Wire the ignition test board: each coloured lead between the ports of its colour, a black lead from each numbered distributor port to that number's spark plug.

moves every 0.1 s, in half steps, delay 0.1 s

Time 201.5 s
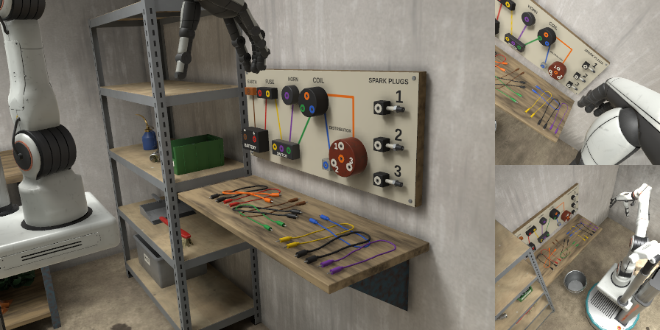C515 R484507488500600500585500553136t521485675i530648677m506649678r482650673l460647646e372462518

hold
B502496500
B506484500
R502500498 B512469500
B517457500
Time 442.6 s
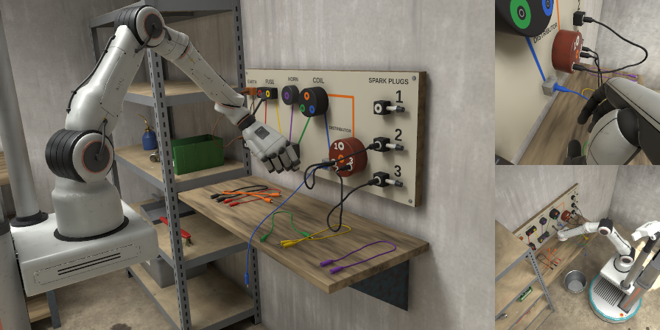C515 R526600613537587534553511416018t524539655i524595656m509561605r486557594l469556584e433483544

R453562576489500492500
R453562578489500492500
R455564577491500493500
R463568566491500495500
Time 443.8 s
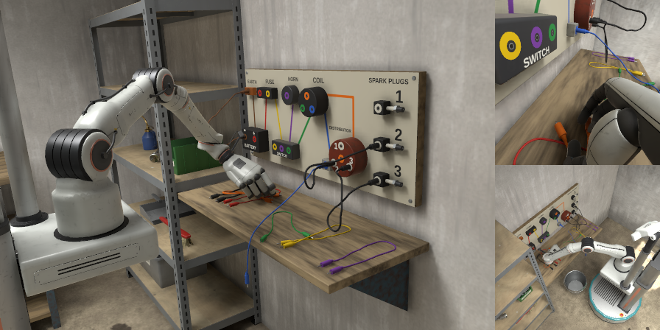C515 R509631642545587519551493414018t524539655i524595656m509561605r486557594l469556584e430520575

hold
R522494499504498499500t500497500i500503500
R544488500508494499500t500496500i500504500
R561484498512494500500
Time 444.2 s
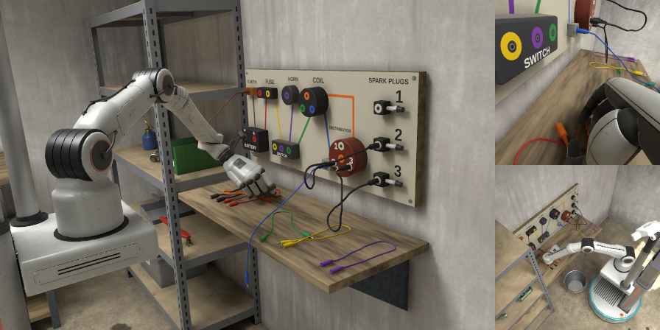C515 R511631642545587520551493415018t524539655i524595656m509561605r486557594l469556584e431520574

R563484498512494498500
R564486501510496497500
R559492498506498499500
R545502494
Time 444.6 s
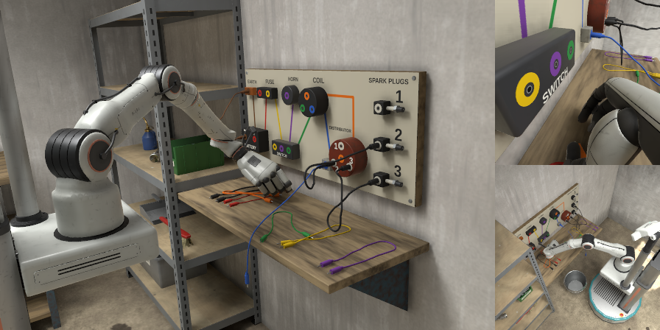C515 R524628643545585529555499416024t524535655i524598656m509562605r486557594l469556584e437519571

R531508494502498498500
R517506494
hold
hold
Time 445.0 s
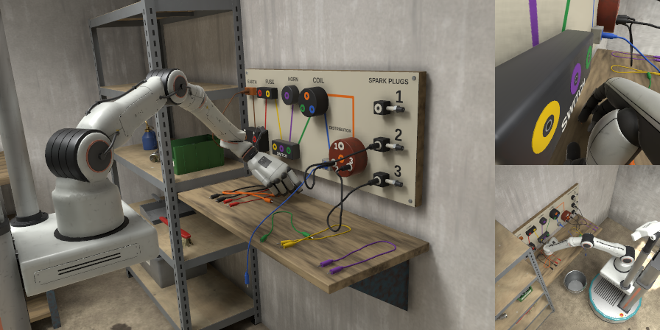C515 R532629643545584530556500417024t524535655i524599656m509562605r486557594l469556584e440522570

R498498498500500500500
hold
R499498496
hold
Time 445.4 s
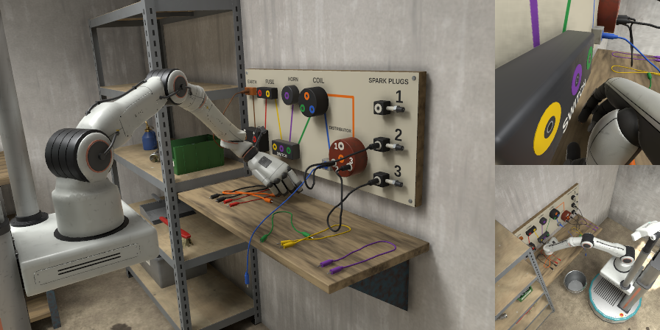C515 R532629643545584530556500417024t524535655i524599656m509562605r486557594l469556584e440522571

R499502496
R499508496
R499510496
R499508496
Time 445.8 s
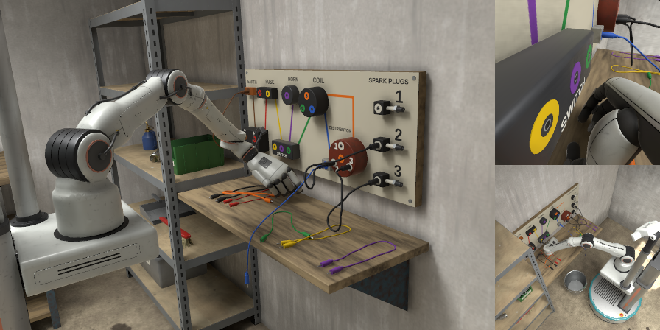C515 R532630643545584530556500417024t524535655i524599656m509562605r486557594l469556584e440522571

R498508498
R499508496
R499508496
R499508496
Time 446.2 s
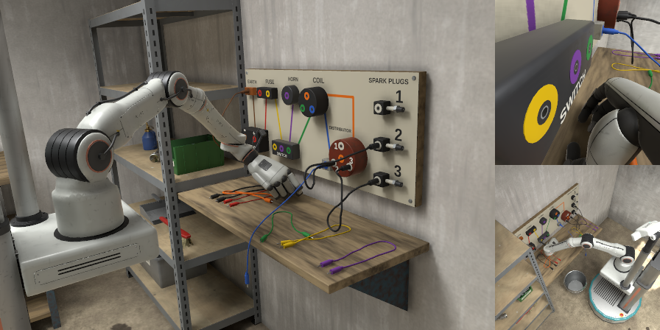C515 R532632643545584530556500417024t524535655i524598656m509562605r486557594l469556584e441523571

R499508496
R497508496
R497508496
R499508496
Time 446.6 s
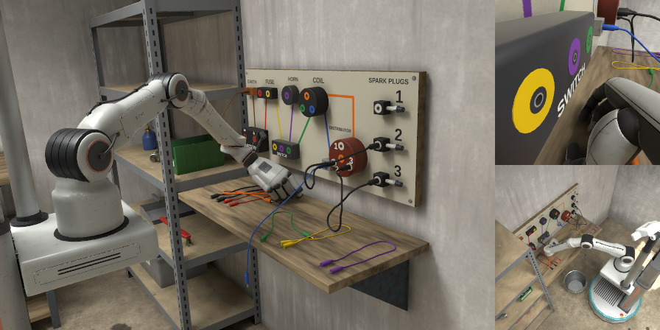C515 R532634643545584530555500417024t524535655i524599656m509562605r486557594l469556584e441525571

R501504496500502500500
hold
R498500498
Ri499500500
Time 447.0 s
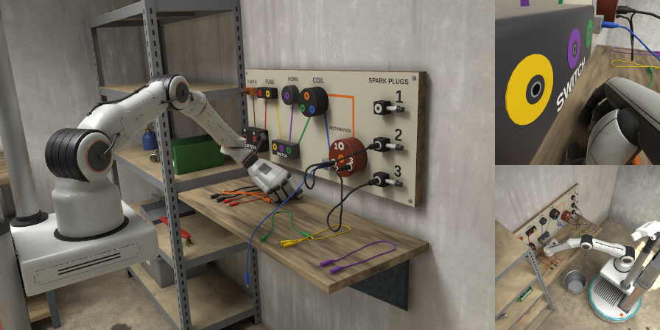C515 R532635643545584529555500416024t524535655i524598656m509562605r486557594l469556584e441526572

hold
R492498499
R482496500
R469496504
R459496507
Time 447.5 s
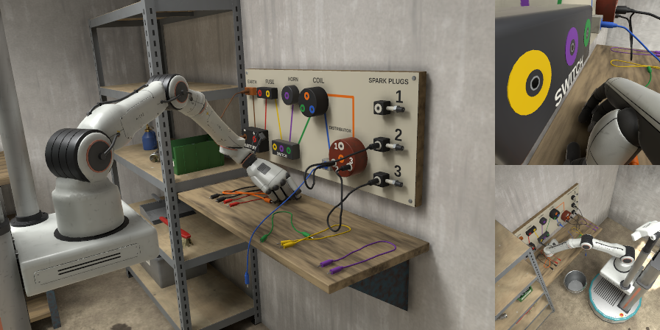C515 R530635643545584529555500416024t524535655i524598656m509562605r486557594l469556584e440525572

R453498508
R453498508
R459500505
R469498504
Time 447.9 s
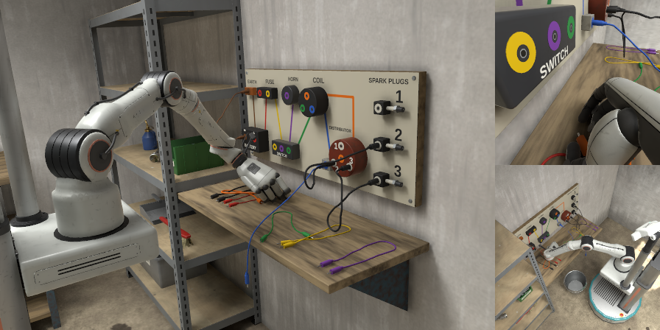C515 R520635645545584530555500416024t524535655i524598656m509562605r486557594l469556584e435523573

R484498500
hold
R501500496
hold
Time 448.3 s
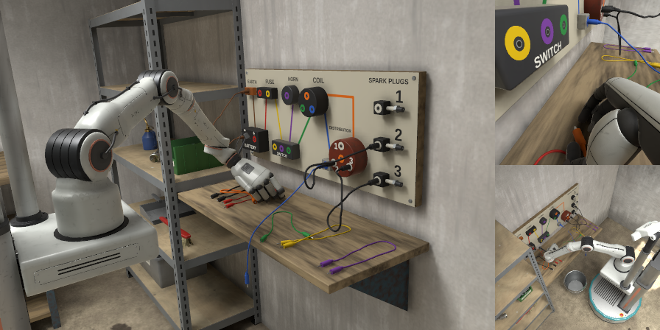C515 R516635646545584529555500416024t524535655i524598656m509562605r486557594l469556584e434522574

hold
hold
R490498501t499500500
R483496504
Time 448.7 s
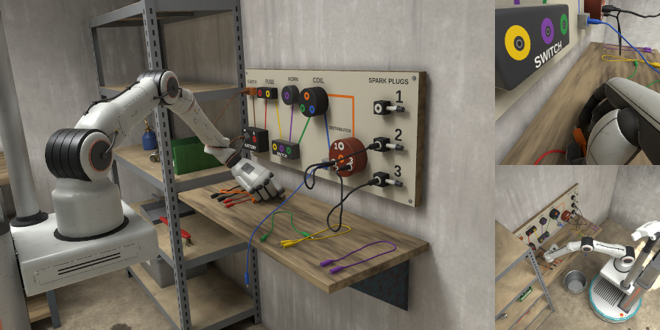C515 R517635646545584530555500416024t524535655i524598656m509562605r486557594l469556584e434522574

R486496502
hold
Rl501499501
hold
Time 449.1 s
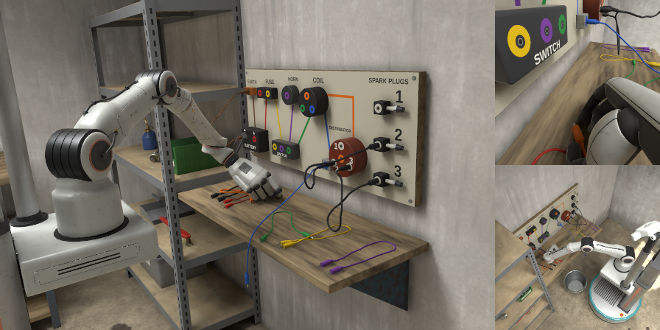C515 R514635647545584529555500416024t523535655i524598656m509562605r486557594l469556584e432522574

hold
Rt501503500i501497500
Rt501505500i501495500
Rt501505500
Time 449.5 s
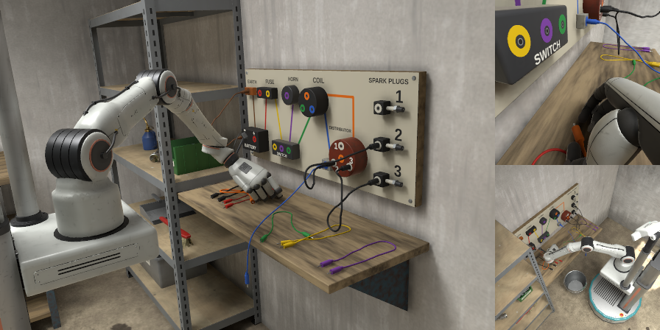C515 R514635647545584530555500416023t523536655i524598656m509562605r486557594l470555585e432522574

Ri500495500
Rt500502500i500495500
Ri500495500
Rt500502500i501495500
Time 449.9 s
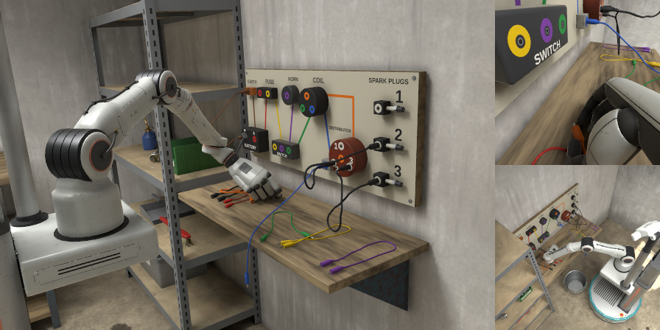C515 R514635647545584530555500416015t524541655i524592657m509562605r486557594l470555585e432522574

Rt500503500i501495500
Rt500499500i500499500
R500500498t501508496i501491495m500500498r500501498l500501498
Rt502518491i503483490m500500495r500500496l501500496
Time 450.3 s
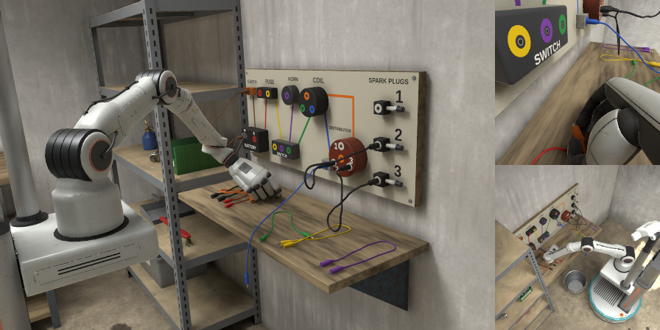C515 R514635647545584530555500416012t524542655i525589657m509561605r486557594l470555585e432522574

Rt503525488i505477487r500500496l501501496
R501500496t502519492i503484492m500500495r500500496l501501496
Rt502519492i501484493m500500496r499500496l501501496
R500502498t502516494i497487495m500500496r499500496
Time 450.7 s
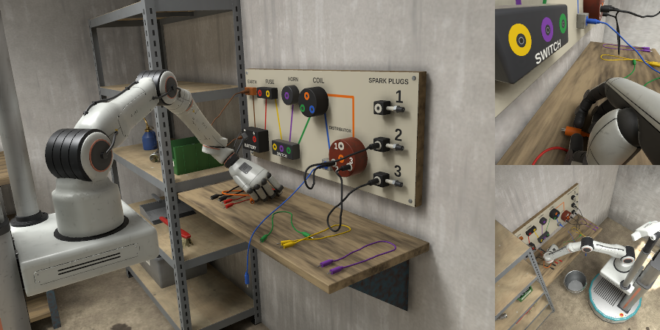C515 R515635647545584529555500416000t524550652i530581653m509561599r486557589l470556580e433522574

Rt502511495i501489495m500500496r500501496l500501497
Rt501507497i500493497m500500496r500501496l500501497
R500502498t502509496i501490495m500500496r500501496l500501497
Rt501508496i501491495m500500496r500501496l500501497
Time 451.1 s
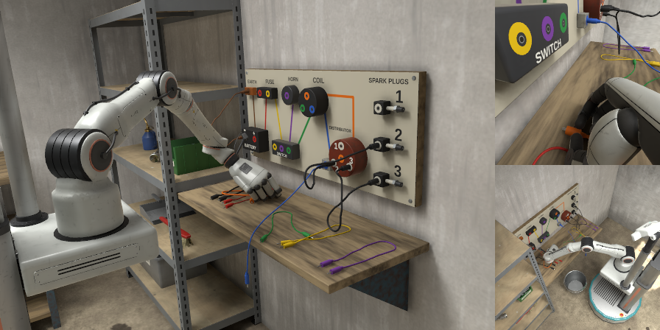C515 R515635647545584529555500416000t525550653i527581655m509562594r486557585l470558576e433523575

Rt501511495i502489494m500501497l500501497
R499500496t501513494i502487493r499502498
Rt502516492i503485491m500502498l500501498
Rt502518491i504482490r499502499l500501499
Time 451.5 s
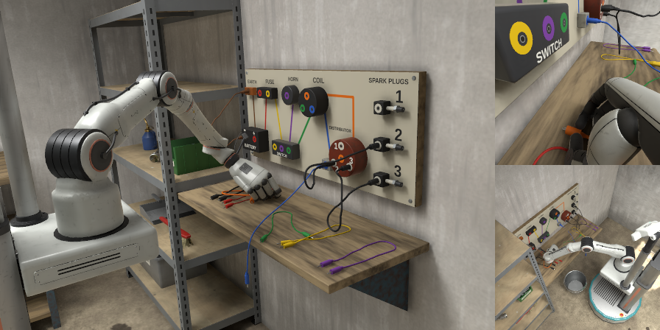C515 R515635647545584529555500416000t525550653i526581655m509562590r486558581l469559573e433523575

Rt502521489i504480488r500502499
Rt502518491i504482490
Rt502521489i504480488
hold
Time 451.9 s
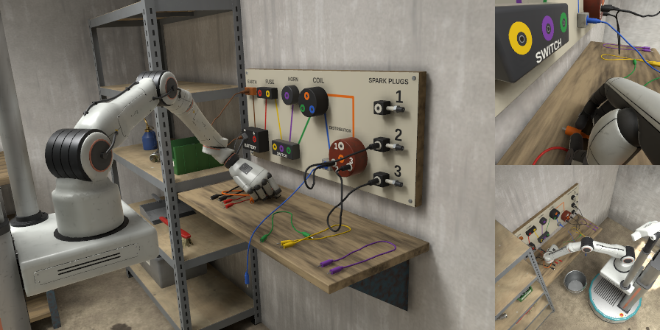C515 R515635647545584529555500416001t525550653i526581655m509564589r486561580l469560572e433523575

Rt503524488i505477487
hold
R501502496
Rt503522489i505479487
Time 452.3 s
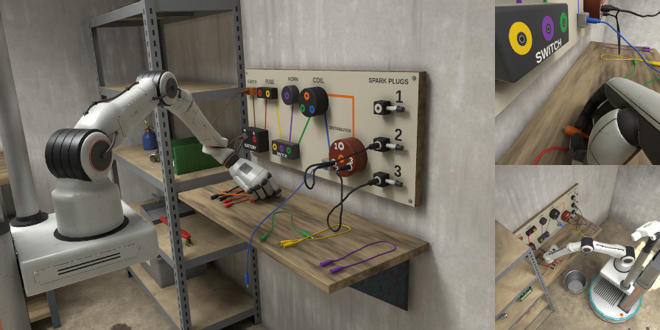C515 R515635647545584529555500416000t524551653i526580656m509564589r486561579l469560572e433523575

Rt503524487i505477485
hold
hold
hold
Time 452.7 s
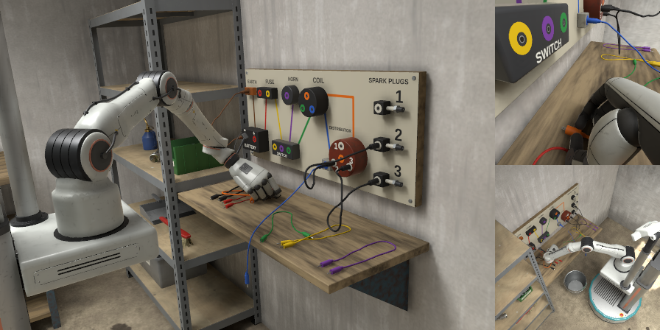C515 R515635647545584530555500416000t524551653i526580656m509564589r486561579l469560572e433523575

hold
hold
hold
R499480496
R498460498
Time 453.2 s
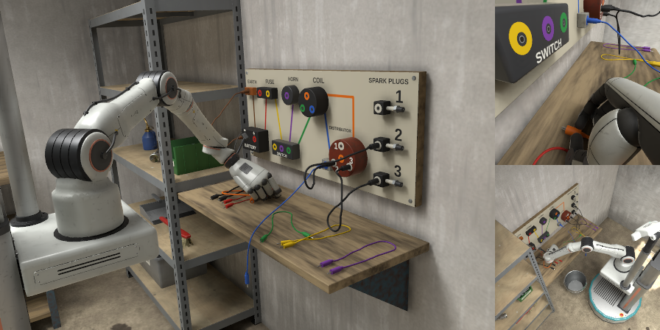C515 R515635647545584529555500416000t524551653i526580656m509564589r486561579l469560572e433523575

R496434499502498498500
R488422498t502520490i504480488r499501499
R476412501502496498500t502516493i503484491m500501498r499501498l500500499
R463408505503496496500t501512495i502488494
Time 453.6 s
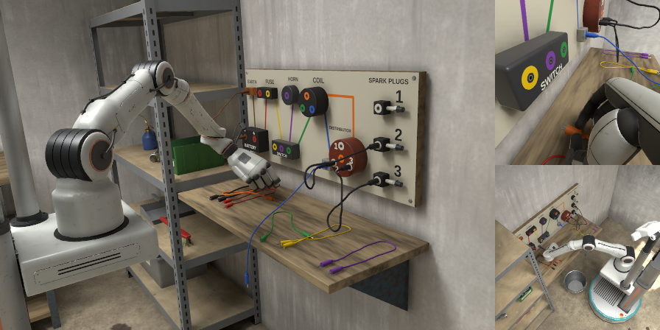C515 R514623647545584531556500417000t524551654i526580656m509564589r486561579l469560572e431514571

R455406508503496494500t501514493i503486492m500501499
R450410511503494494500t502517492i504483490m500500501r500501500l501500501
R455412518503494496500t502519490i504481488r500500501
R462410525504496497500t502522488i502479486
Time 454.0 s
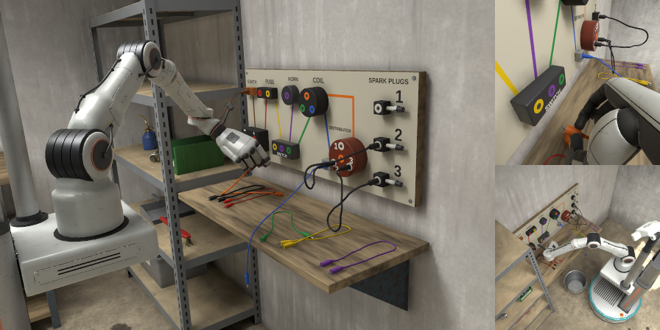C515 R504603650547581535559500419000t524551654i528580656m509565587r485561578l468560571e424500566

R470408530504496497500t504524487i499478485
R471406534503494494500i503477485
R475404535503494494500
R475408533504496497500i505477484
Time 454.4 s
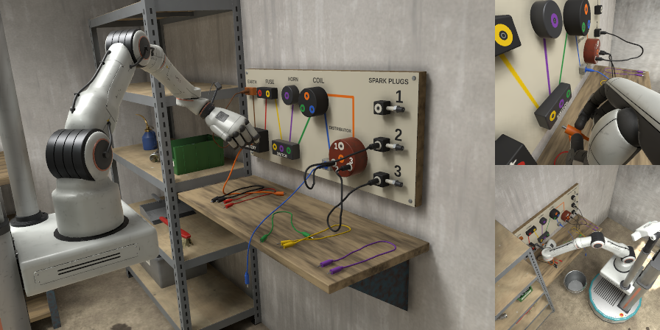C515 R497583657548579539562501422000t524551654i526580656m509565588r486561579l469560572e418494562

R477406533504496497500
R478406529505494495500
R483404522505494495500t504526486i505475484
R490398513505494495500
